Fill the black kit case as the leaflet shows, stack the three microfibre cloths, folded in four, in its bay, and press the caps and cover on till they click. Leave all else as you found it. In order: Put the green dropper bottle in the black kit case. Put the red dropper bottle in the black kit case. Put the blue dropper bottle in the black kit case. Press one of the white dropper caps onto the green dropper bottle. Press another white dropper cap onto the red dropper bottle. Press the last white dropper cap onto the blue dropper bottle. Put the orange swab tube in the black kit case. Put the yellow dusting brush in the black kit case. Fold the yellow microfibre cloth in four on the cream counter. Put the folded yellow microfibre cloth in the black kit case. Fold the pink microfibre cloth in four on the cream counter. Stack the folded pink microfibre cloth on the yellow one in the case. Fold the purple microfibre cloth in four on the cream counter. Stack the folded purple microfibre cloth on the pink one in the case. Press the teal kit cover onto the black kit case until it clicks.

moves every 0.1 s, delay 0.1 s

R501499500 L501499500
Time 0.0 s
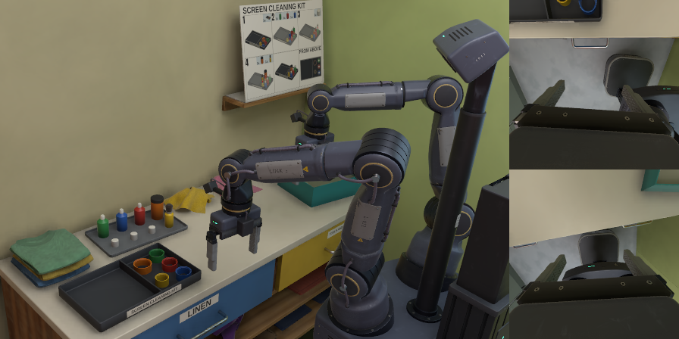C525 R550665599500600500577500564110e628596592 L499682517500600500577500564110e564598482

B504503502
B514510507
R500500500 L500500500 B527520514
B538528520
B544533523
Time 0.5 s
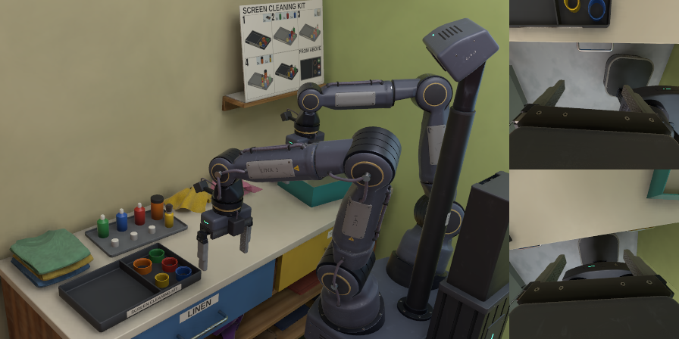C525 R537665600500600500574500567110e614596596 L488681516500600500574500567110e554598483

B543532522
B537528519
B526519514
B513510507
hold
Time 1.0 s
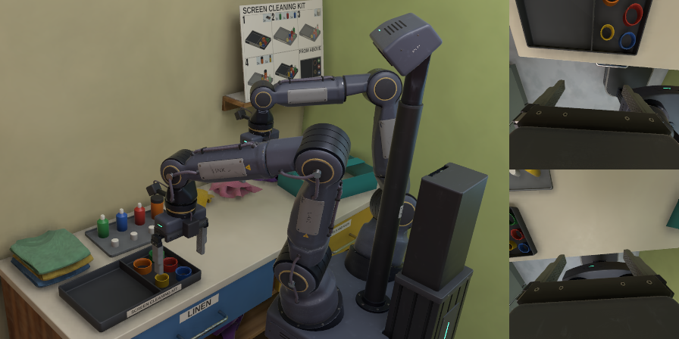C525 R512665599500600500570500571110e590596600 L468682513501600500570500571110e537598483

hold
hold
hold
hold
hold
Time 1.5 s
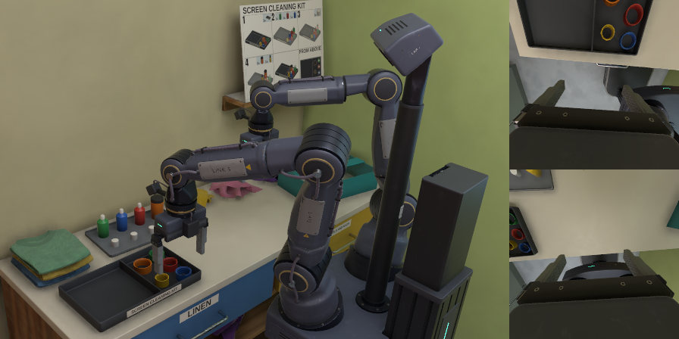C525 R512665599500600500570500571110e590596600 L469682513500600500570500571110e537598483

hold
R501498500 L501498500
R501493500e500493500 L501493500e500493500
R501485500e500485500 L501484500e500485500
R502477500e500479500 L502476500e501479500
R502473500e501479500 L502473500e502479499
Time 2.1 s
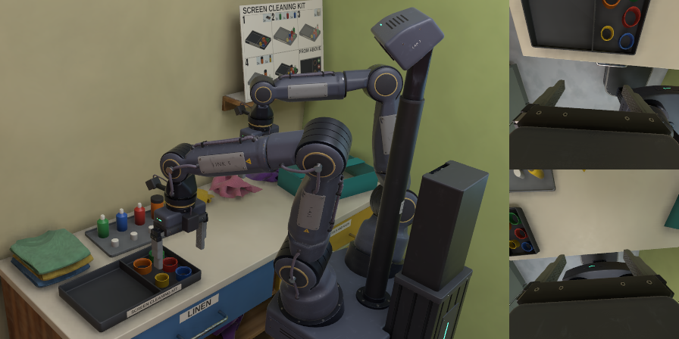C525 R512660599500600500570500571110e590591600 L469676513500600500570500571110e537593483

R501473500e501478500 L501474500e501479499
R501478500e500479500 L501478500e500479500
R501480500e500479500 L501479500e499479500
R502480500e500479500 L501480500e499479500
R501483500e499479500 L501483500e498478501
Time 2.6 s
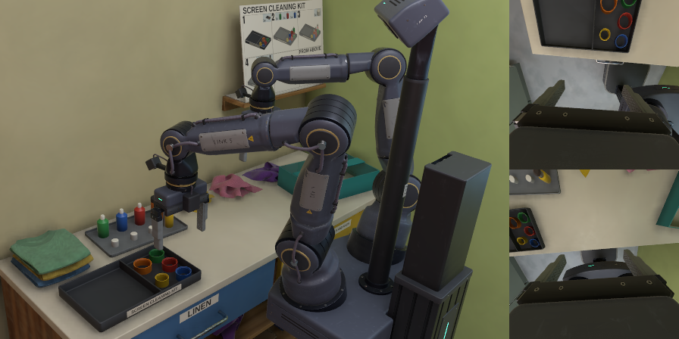C525 R512647599500600500570500571110e590580600 L469664513500600500570500571110e537582483

R501491500e499485500 L501491500e498485502
hold
R502500500
hold
hold
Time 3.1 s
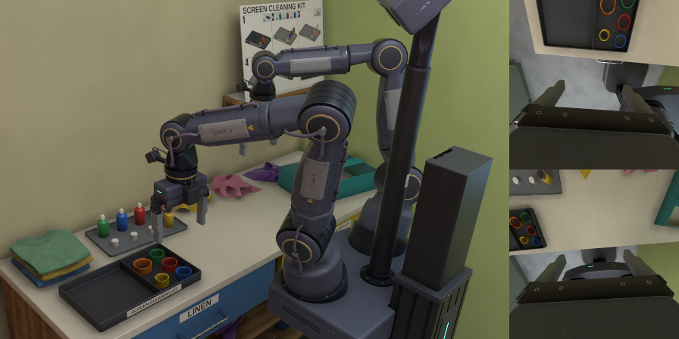C525 R512645599500600500570500571110e590576600 L469662513500600500570500571110e537578484

L500499503500500500460
L497501506500500500460
L492503512500500500460
L487504517500500500460
L483506523500500500460
L481507526500500501473
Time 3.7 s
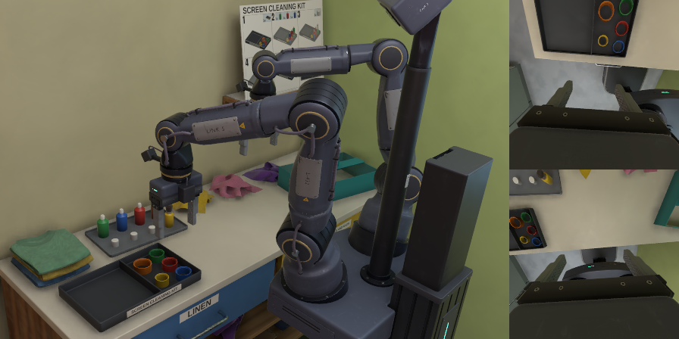C525 R512645599500600500570500571110e590576600 L464663519501600500570500571070e528577487

L478508530
L476509532
L473511535
L472511537
L472511537
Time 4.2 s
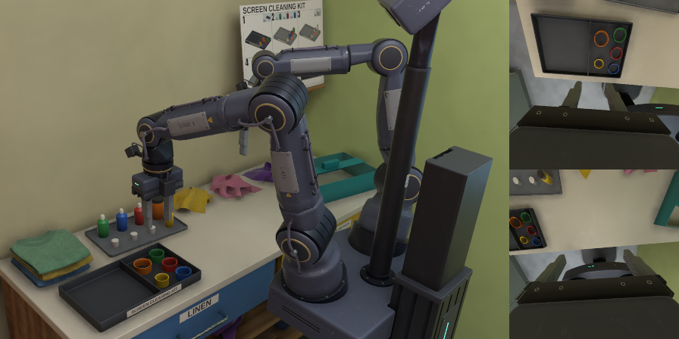C525 R512645599500600500570500571110e590576600 L450669535500600500570500571046e509579498

L474511536
L474512534500499500500
L475512534
L478511530
L480510528501500501500
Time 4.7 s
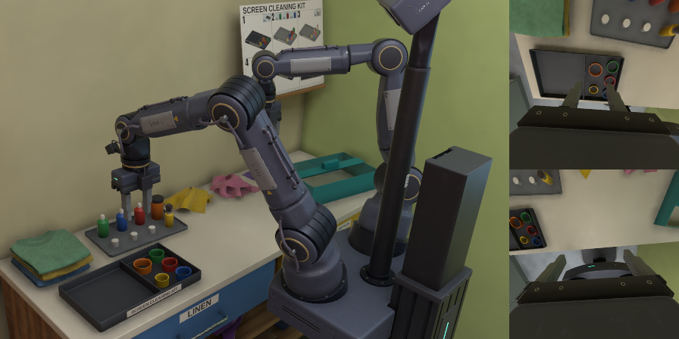C525 R512645599500600500570500571110e590576600 L436675553501600499570500572046e492587512

L480510526
L481510525
L482511525
L482511525
L481511525
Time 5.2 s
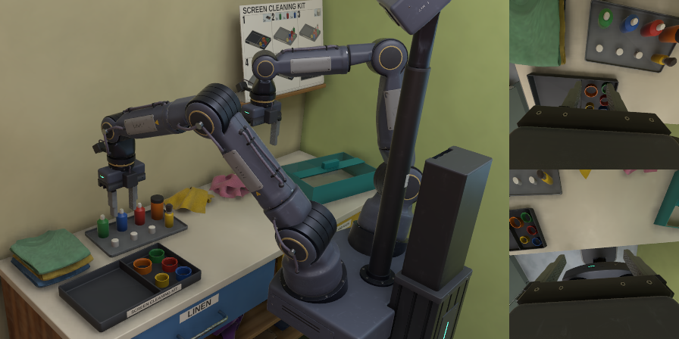C525 R512645599500600500570500571110e590576600 L425682567501600500570500572046e482596523

L481511526
L482511525
L483512524
L484513522
L485513520
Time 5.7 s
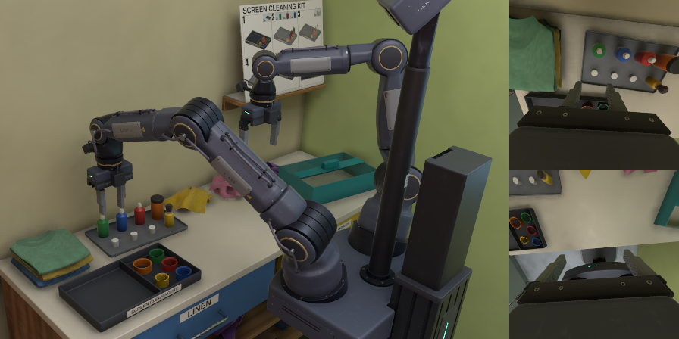C525 R512645599500600500570500571110e590576600 L414688580501600500570500572046e473608535

L487512517
L490512514
L493512510
L495512508
L497513505
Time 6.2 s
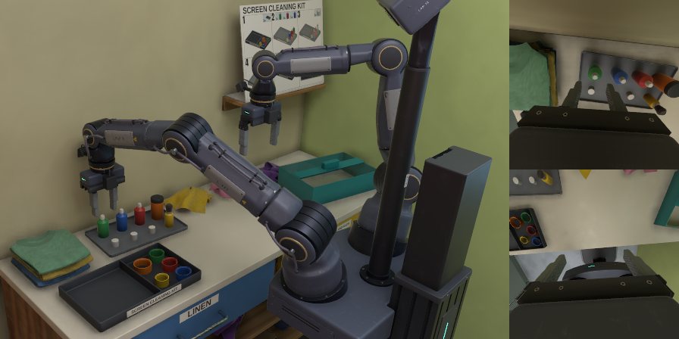C525 R512645599500600500570500571110e590576600 L408695587500600500570500572046e469619542

L498515503
L499515501
L500516501
L501515501
L501514502
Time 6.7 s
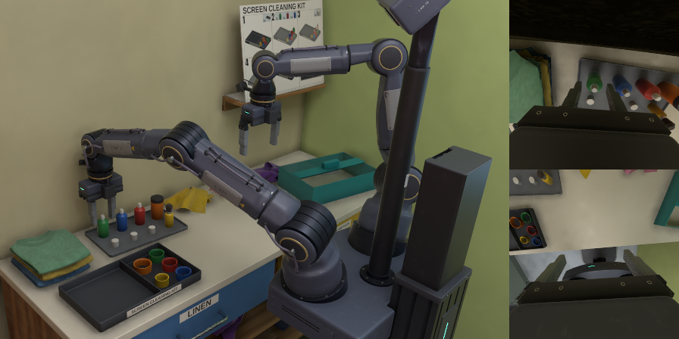C525 R512645599500600500570500571110e590576600 L407704589500600500570500572046e467624544

L500510501
L500506500
L501502500
hold
hold
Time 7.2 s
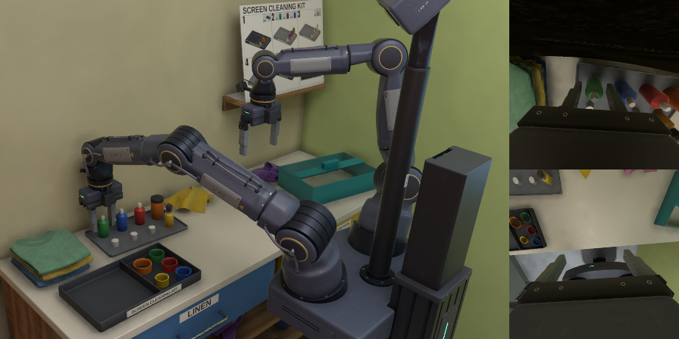C525 R512645599500600500570500571110e590576600 L406708589500600500570500572046e467626544

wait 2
L502498500
hold
L502498499
L502498499
hold
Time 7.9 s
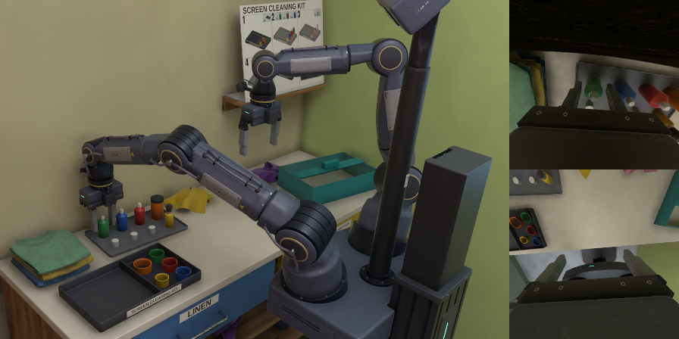C525 R512645599500600500570500571110e590576600 L407708589500600500570500572046e467625544

hold
L501500500
L500501501500500500494
hold
hold
hold
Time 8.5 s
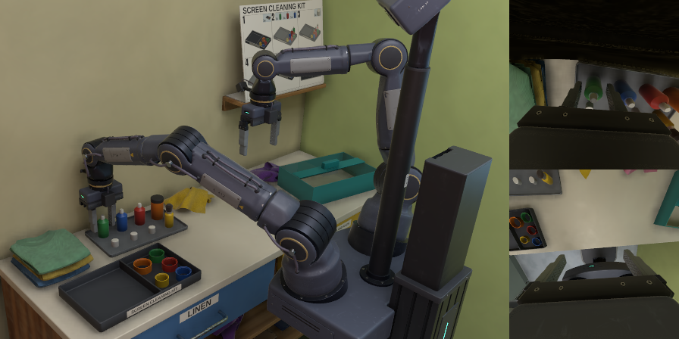C525 R512645599500600500570500571110e590576600 L406708589500600500570500572046e467626545

hold
L501499499500500501494
hold
L501498500500500500494
hold
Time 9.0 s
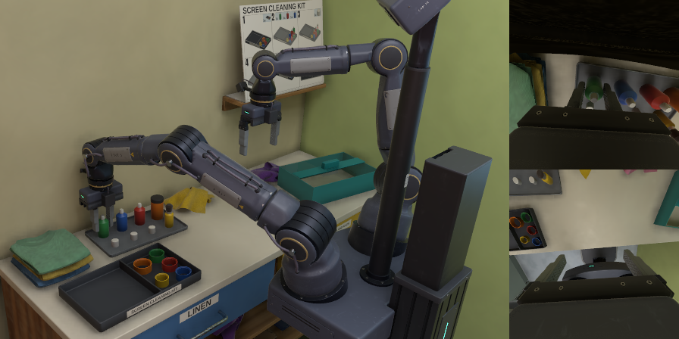C525 R512645599500600500570500571110e590576600 L406708589500600500570500572031e467625544

L501499500500500500494
hold
L502499500500500500494
L502498500
L502495500
L501491499
L502486499
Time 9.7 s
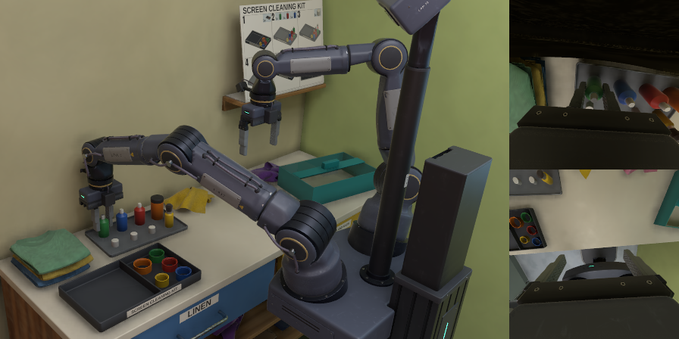C525 R512645599500600500570500571110e590576600 L406707589500600500570500572030e467625544

L503482499
L503481499
L504483498
L507487495
L512489492
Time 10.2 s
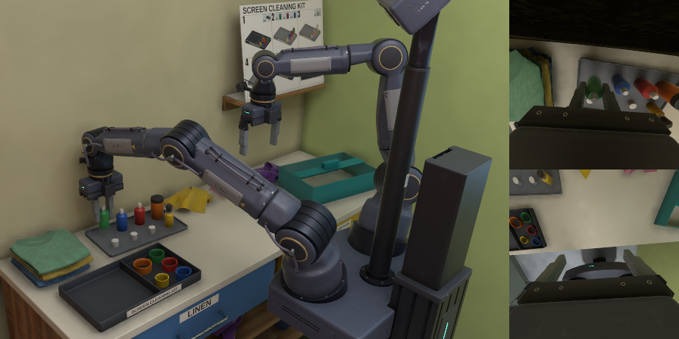C525 R512645599500600500570500571110e590576600 L407699589500600500570500572030e469620542

L519490488
L525491485
L529492482
L531493480
L530494480
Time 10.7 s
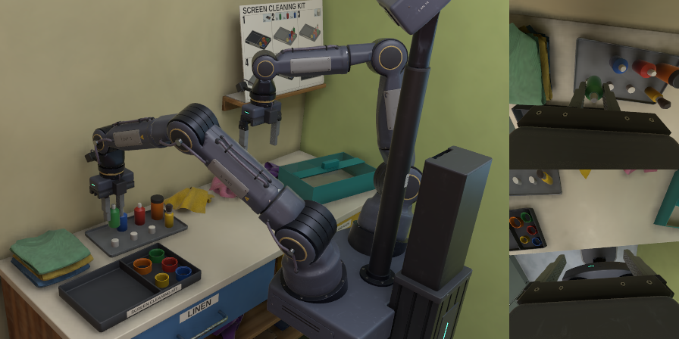C525 R512645599500600500570500571110e590576600 L419695581500600500570500572030e476605534

L529496481
L527499483
L526502484
L525504484
L526505483
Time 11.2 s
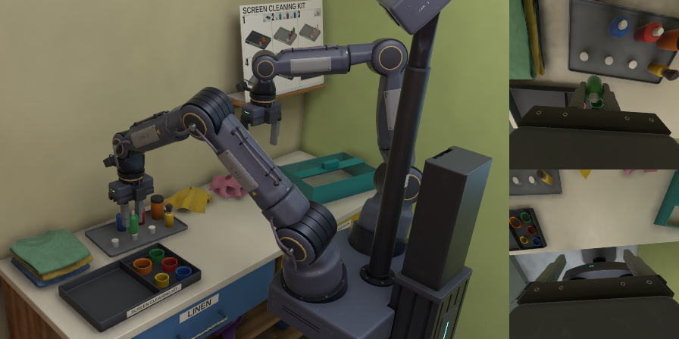C525 R512645599500600500570500571110e590576600 L433695572500600500570500572030e483595526

L525506483
L524507484
L522508486
L519507489
L514505491
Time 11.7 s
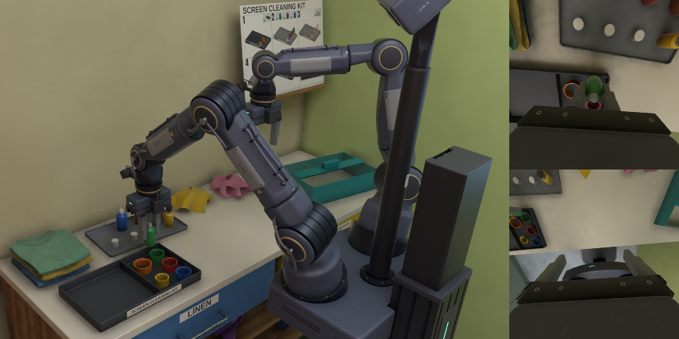C525 R512645599500600500570500571110e590576600 L445699564500600500570500572030e488590521

L509503494
L505501497
hold
hold
hold
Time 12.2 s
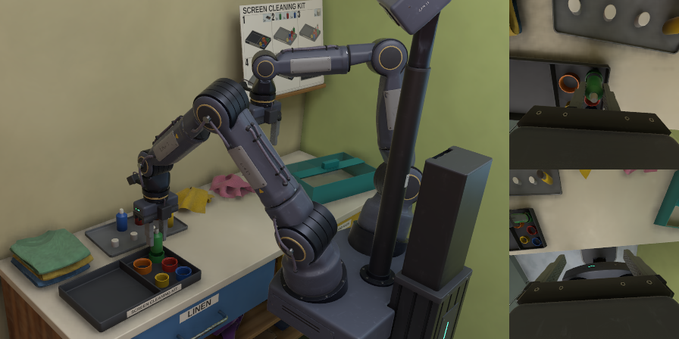C525 R512645599500600500570500571110e590576600 L448701562500600500570500572030e488590520

L501500500
L501501500
L501503500
L501505500
L501507500
L501508499
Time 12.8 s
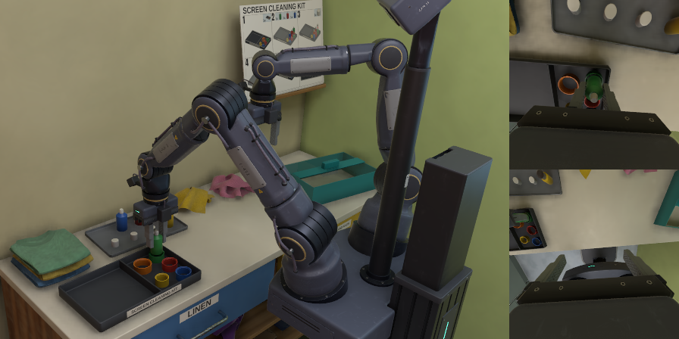C525 R512645599500600500570500571110e590576600 L448703563500600500570500572030e487591521

L501509499
L501508500
L501507500
L501506500
L501505500
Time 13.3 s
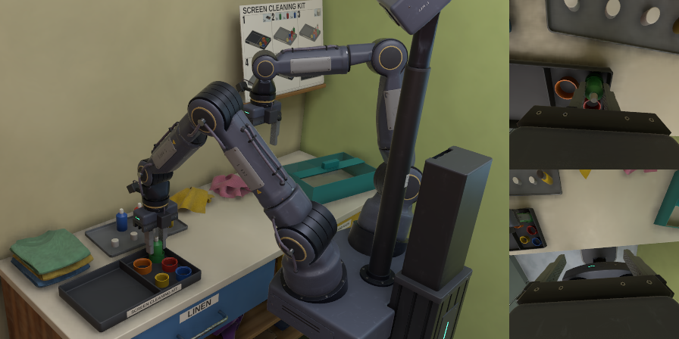C525 R512645599500600500570500571110e590576600 L448708562500600500570500572030e485592522

L501503500500500501500
hold
hold
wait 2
L501503500500500500511
hold
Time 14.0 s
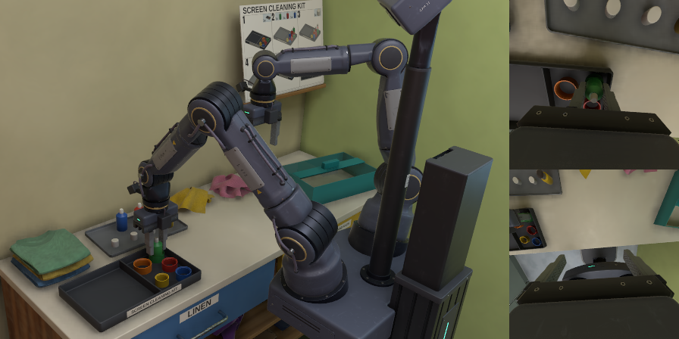C525 R513645599500600500570500571110e590576600 L448708562500600500570500572030e485592523

hold
hold
L503497500
L503492500
L502484501
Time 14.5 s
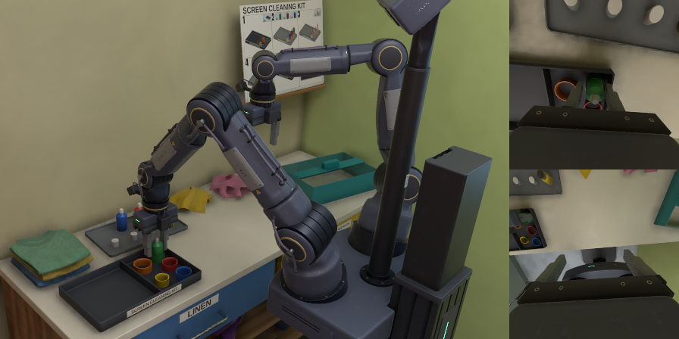C525 R512645599500600500570500571110e590576600 L448708562500600500570500572041e485592522

L501477501
L500476501
L500478501
L499483504
L498487508
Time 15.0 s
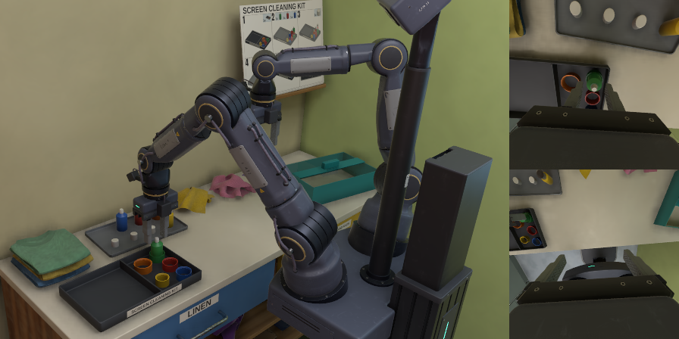C525 R513645599500600500570500571110e590576600 L447697563500600500570500572041e490588519

L496491515
L493493523
L491494529
L489494533
L489495533e488514520
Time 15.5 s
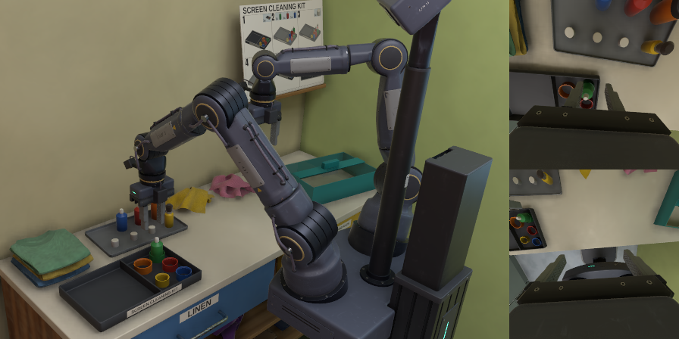C525 R512645599500600500570500571110e590576600 L443693576500600500570500572041e487592526

L489496531
L489498529
L490499529
L490501528
L490501530
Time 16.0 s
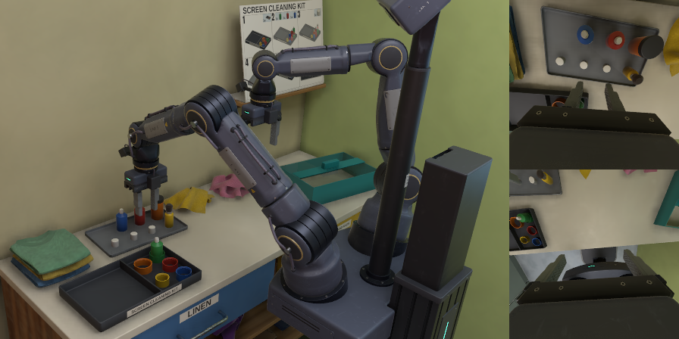C525 R512645599500600500570500571110e590576600 L436693591500600500570500572041e482600537

L489502529
L489503527
L490504526
L492504523
L494505519
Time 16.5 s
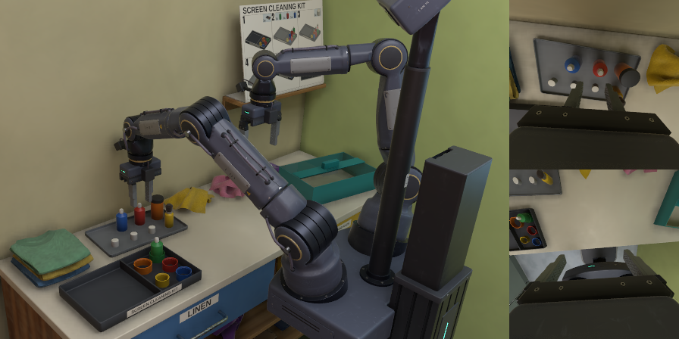C525 R512645599500600500570500571110e590576600 L430695606500600500570500572041e478610549

L496505512
L498507506
L499509502
L500513500
L501515500
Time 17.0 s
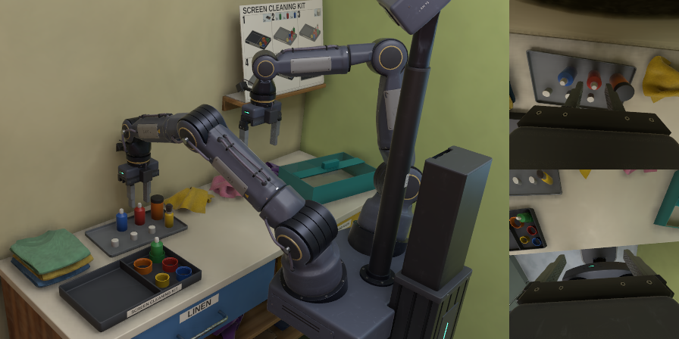C525 R513645599500600500570500571110e590576600 L429700609500600500570500572041e477615552

L501517500
L501517500
L501514500
L501510500
L501506499
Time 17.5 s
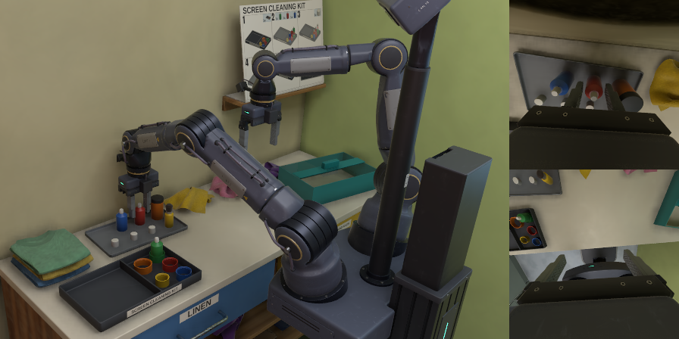C525 R512645599500600500570500571110e590576600 L429708609500600500570500572041e475619554

hold
hold
hold
L501497500
L501496500500500500494
hold
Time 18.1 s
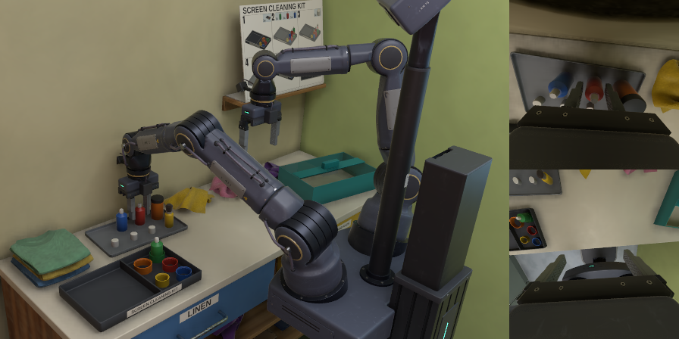C525 R512645599500600500570500571110e590576600 L428708609500600500570500572041e475619553

L501498500
hold
hold
L501499500500500500494
hold
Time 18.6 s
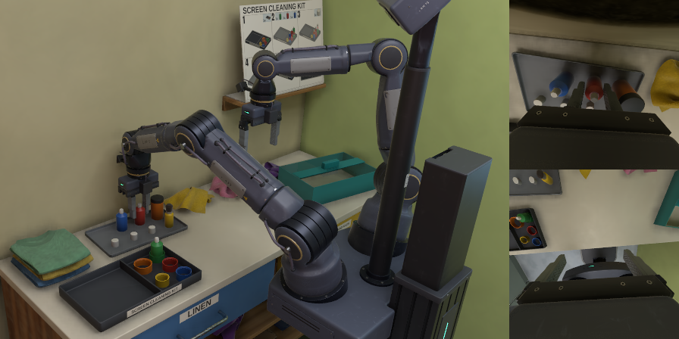C525 R512645599500600500570500571110e590576600 L428708609500600500570500572031e475619554

L501499500500500500494
hold
L501499500500500500494
hold
L501495499
L501490499
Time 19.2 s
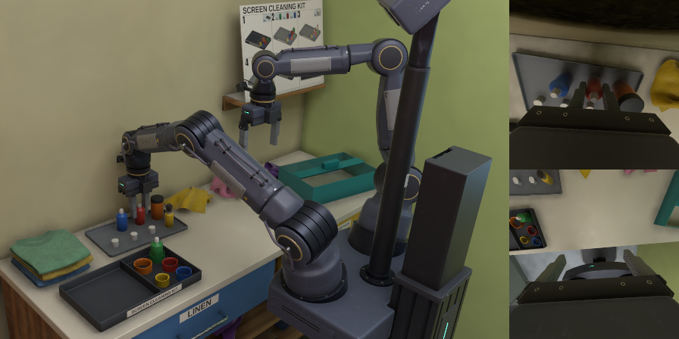C525 R512645599500600500570500571110e590576600 L428707609500600500570500572030e475619554

L502483499
L503479498
L503477498
L503478496
L505479492
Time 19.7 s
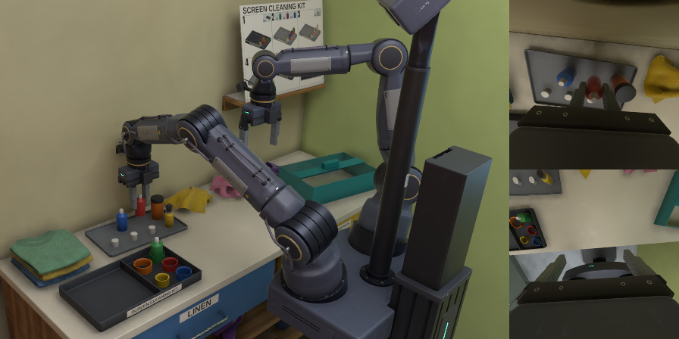C525 R512645599500600500570500571110e590576600 L429697608500600500570500572030e477614551

L509481485
L513483476
L516483468
L518484463
L520486461
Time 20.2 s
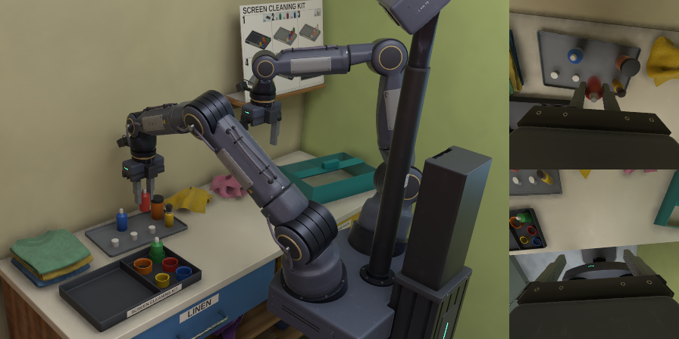C525 R513645599500600500570500571110e590576600 L436689596500600500570500572030e482600539

L520489461
L519492463
L517496466
L516498469
L516500470
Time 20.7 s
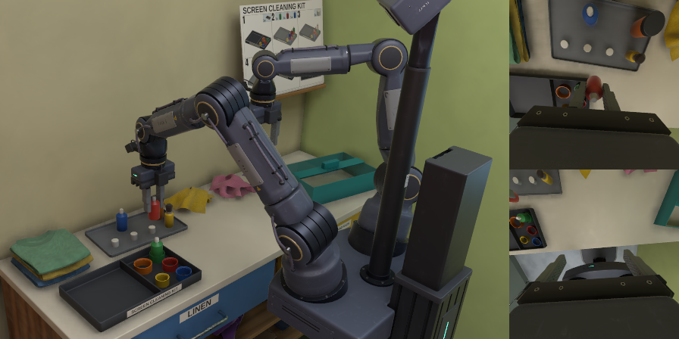C525 R512645599500600500570500571110e590576600 L445686577500600500570500572030e490589524

L517500469
L516500470
L516501471
L514501474
L513501477
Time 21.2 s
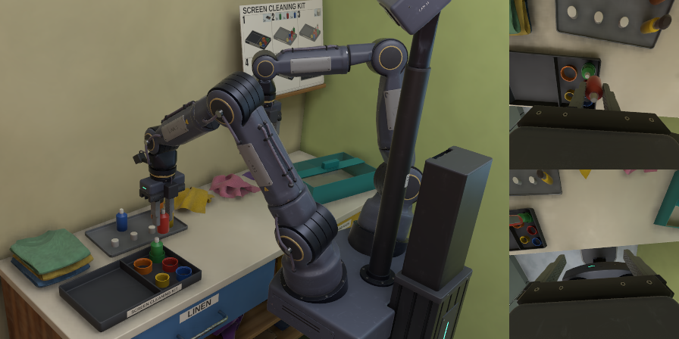C525 R512645599500600500570500571110e590576600 L453687562500600500570500572030e497584514

L511502481
L508503485
L506505490
L505507493
L504511494
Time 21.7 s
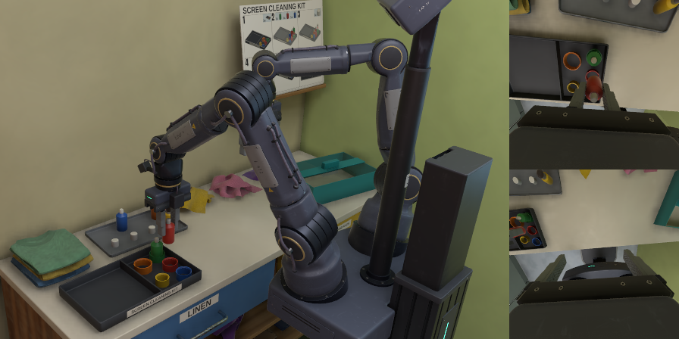C525 R512645599500600500570500571110e590576600 L457689555500600500570500572030e499582510

L503514495
L503516496
L503516497
L503515497
L502513498
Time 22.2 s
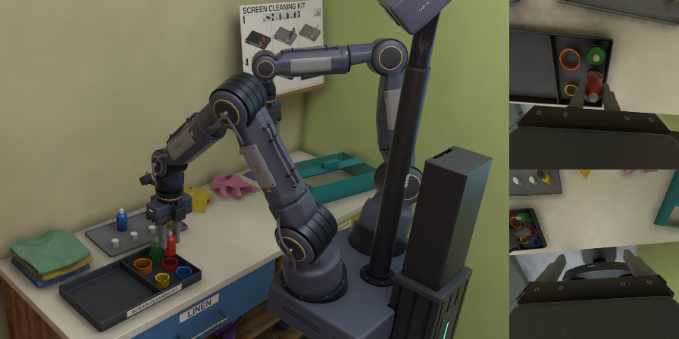C525 R512645599500600500570500571110e590576600 L458698553500600500570500572030e496584512

L501511499
L501510500
L501509500
L502509500
L502508500
